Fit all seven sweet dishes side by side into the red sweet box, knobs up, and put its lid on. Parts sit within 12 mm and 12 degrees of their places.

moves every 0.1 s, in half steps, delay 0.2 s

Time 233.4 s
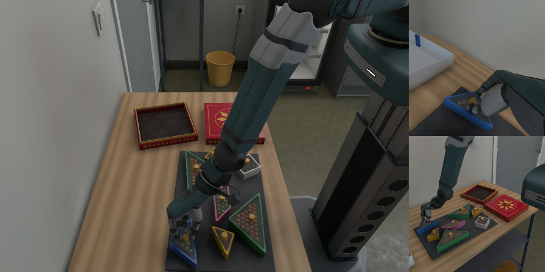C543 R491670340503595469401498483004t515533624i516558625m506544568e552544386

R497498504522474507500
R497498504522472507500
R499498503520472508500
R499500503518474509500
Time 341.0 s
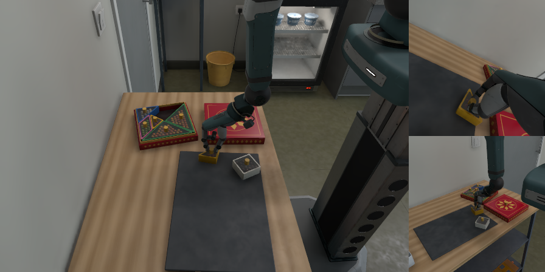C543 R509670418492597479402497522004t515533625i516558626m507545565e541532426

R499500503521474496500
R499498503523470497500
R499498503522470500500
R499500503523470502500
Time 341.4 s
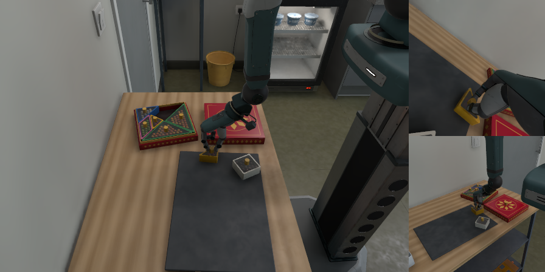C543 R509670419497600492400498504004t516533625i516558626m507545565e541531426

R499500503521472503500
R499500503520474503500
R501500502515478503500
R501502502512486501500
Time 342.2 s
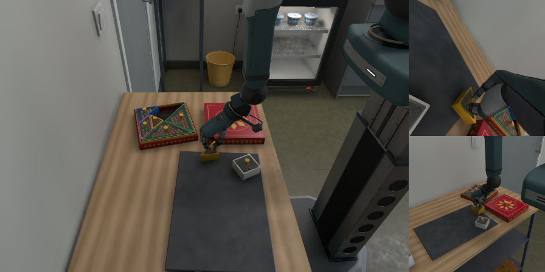C543 R508670421493599515404498473004t516533625i516558626m507545565e542530425

hold
hold
R501500502498502501500t499507498
R501500502497506499500
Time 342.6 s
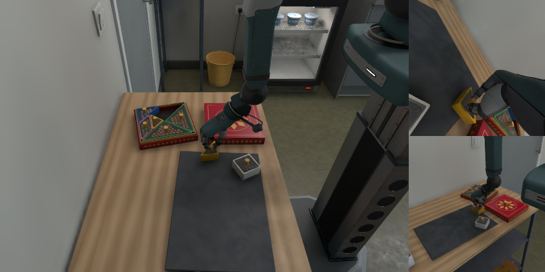C543 R508670421493599515404497473004t516533625i516558626m507545565e542530425

R499500503492510497500
R499500503489516497500
R499498503485522497500
R498496505481526498500
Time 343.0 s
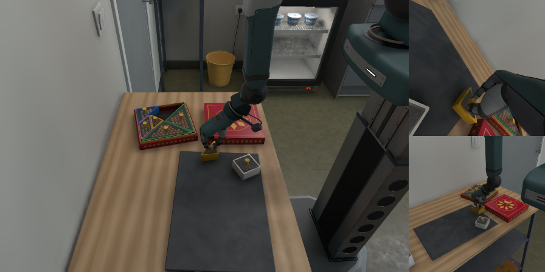C543 R508670421495599511402497478004t516533625i516558626m507545565e542530425

R498494505479528499500
R500492504479528499500
R500482504484522499500
R500472504489514501500
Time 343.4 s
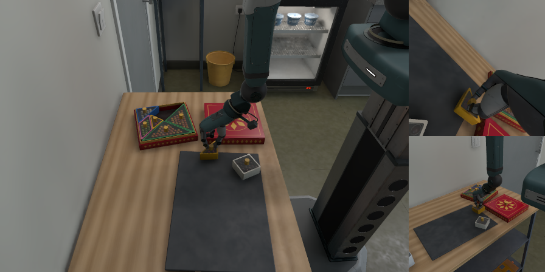C543 R508669421497600498400497498004t515533624i516558626m507545565e542529427

R501456502496508500500
R498446505
R485448523500506500500
R472456546500512500500
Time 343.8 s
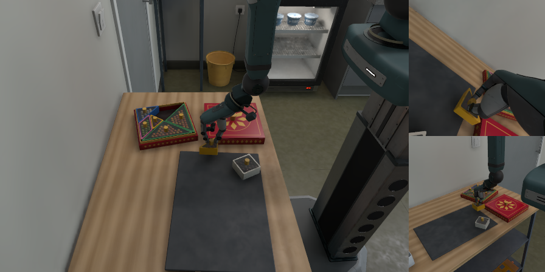C543 R508662421497600491400497507004t515533624i516558626m507545565e543524428

R458468571500518500500
R448476587500520500500
R444484596500520500500
R441490600502520499500
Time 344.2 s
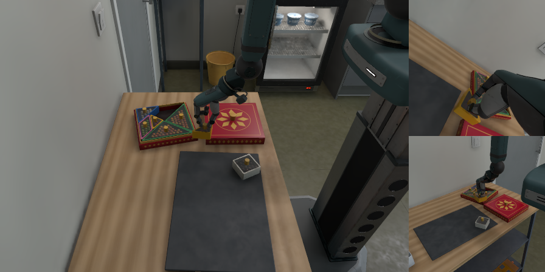C543 R501653432496600491402497517004t515533624i516558626m507545565e547515434

R443496599502518499500
R443498599500518500500
R444502601501518502500
R444506601501516502500
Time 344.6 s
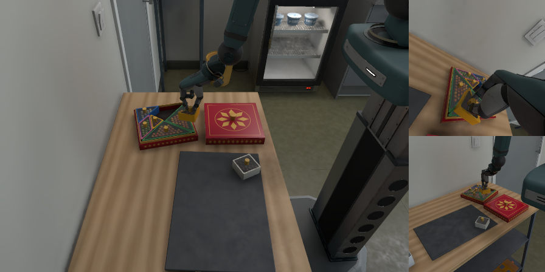C543 R489652453495600492405498531004t515533624i516558626m507545565e548516445

R445510595501514502500
R450516586500512500500
R461522569500510500500
R473524552501506502500
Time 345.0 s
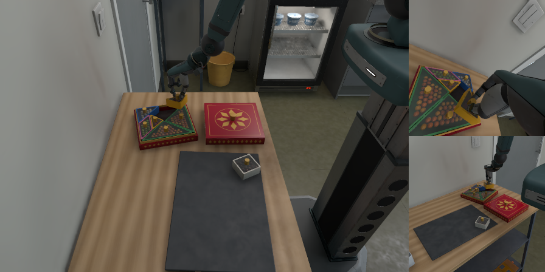C543 R478653470494600492409498540004t515533624i516558626m507545565e547523454

R486524530
R495522512
R500514504500500500500
R501506502
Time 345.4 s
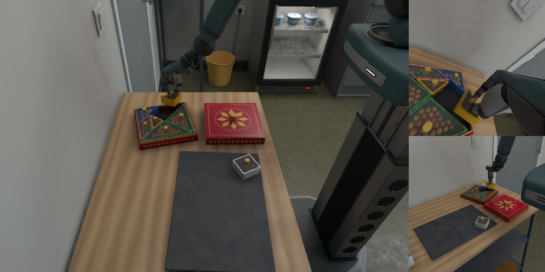C543 R471658482494600493411498545004t515533624i516558626m507545565e546532459

hold
R500500500501500502500
hold
hold
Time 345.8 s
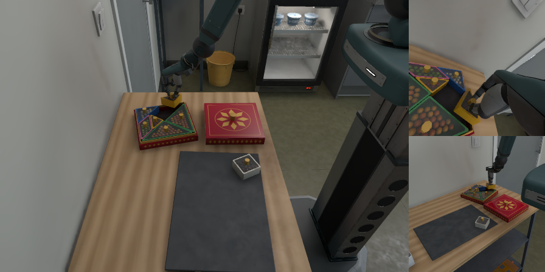C543 R471660482494600493411498545004t515533624i516558626m507545565e546533460

hold
R501502502498502501500
R501504502496506502500
R499510503496508505500
R500516504496508505500
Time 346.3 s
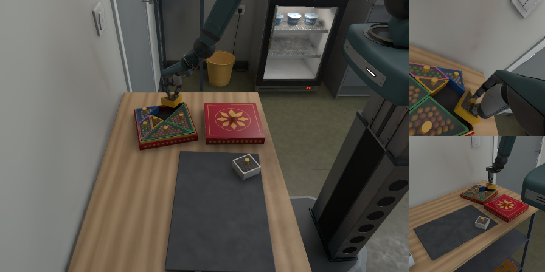C543 R471660482493600493411497546004t515533624i516558626m507545565e546534460

R502524504497506504500
R503528501
R505530502
R507528505500502500500
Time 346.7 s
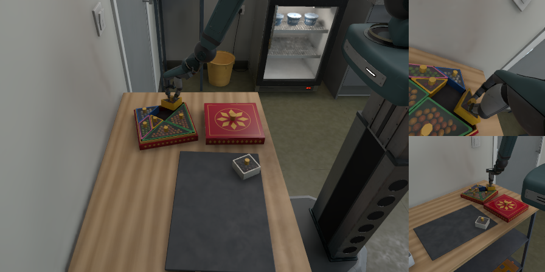C543 R471664483490599490414496550004t515533624i516558626m507545565e545537460

R507524505t502507498
R506520504
R504512503
hold
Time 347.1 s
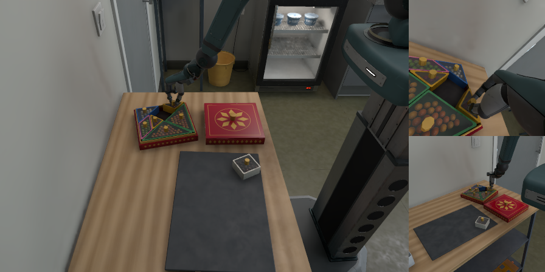C543 R473670483490599490414496551004t515533624i516558626m507545565e545542461

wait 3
Rt500504499i500496499
Rt500501500i500500501
Rt500498500i500502500
Rt500496500i499504499
Rt500491500i499510499m500500502
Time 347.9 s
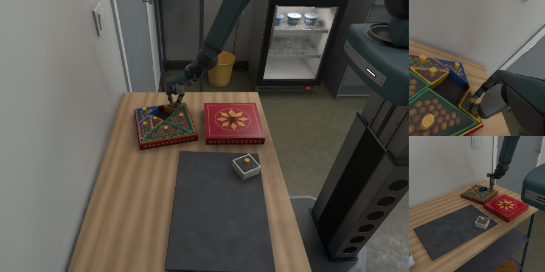C543 R473671484490599491414496551005t516532625i515559627m507545564e544543462

Rt500493500m500499505
Rt500498500i500505500m499500504
Rm499499506
R500494500t500502500m500499505
